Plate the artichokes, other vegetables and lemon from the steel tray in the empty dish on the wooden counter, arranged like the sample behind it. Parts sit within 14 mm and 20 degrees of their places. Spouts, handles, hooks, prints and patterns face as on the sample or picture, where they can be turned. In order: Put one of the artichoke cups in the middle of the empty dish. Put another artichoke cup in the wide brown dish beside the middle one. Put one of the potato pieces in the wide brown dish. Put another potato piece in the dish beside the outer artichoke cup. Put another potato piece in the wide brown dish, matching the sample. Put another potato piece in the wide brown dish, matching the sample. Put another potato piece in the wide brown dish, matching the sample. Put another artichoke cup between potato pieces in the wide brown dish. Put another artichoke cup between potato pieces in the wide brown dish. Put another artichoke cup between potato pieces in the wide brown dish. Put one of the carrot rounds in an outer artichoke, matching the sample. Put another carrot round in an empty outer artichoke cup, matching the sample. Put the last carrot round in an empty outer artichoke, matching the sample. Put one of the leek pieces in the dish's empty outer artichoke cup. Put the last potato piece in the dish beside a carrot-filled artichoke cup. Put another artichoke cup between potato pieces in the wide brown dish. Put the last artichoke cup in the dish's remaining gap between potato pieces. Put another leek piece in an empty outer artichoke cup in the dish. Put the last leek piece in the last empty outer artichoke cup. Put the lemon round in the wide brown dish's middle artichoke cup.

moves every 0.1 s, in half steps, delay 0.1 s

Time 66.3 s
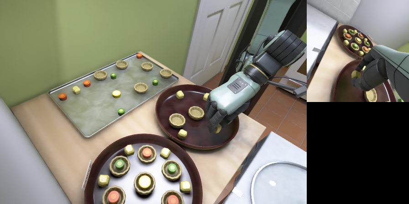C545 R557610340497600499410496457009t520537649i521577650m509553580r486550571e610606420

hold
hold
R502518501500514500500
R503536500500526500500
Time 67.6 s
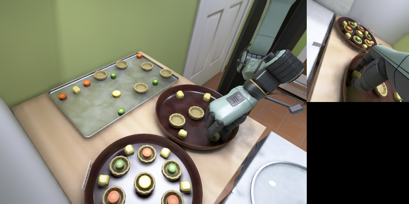C545 R558620339497600499406497467012t519535649i521579650m509553580r486550571e613607424

Rt500493500m500498504r500499506
Rt500496500i499502500m500498505r500499506
Ri500499500m500498505r500499505
R500496503m499500503r500499503
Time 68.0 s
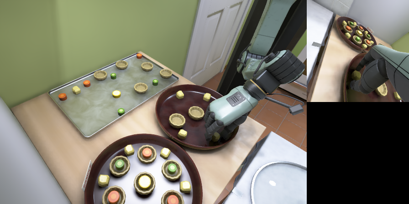C545 R558620339497600499405497468020t519528649i520585650m509551584r486549576e613607424

R500480503m499501502
R496462505m500501502r500500501
R485450519m500501502
R474448540m500501502
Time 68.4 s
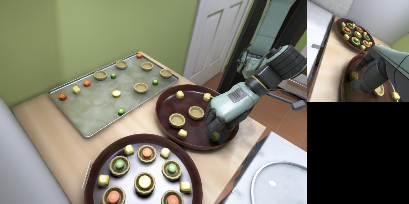C545 R558616340497600499405497468020t519528649i520584650m508551587r486548579e612606422

R460462565t500496500i499504500
R450476580t500493500i499507500m500501501
R447486585t501490500i500510500
R447494585t501489499i500511499
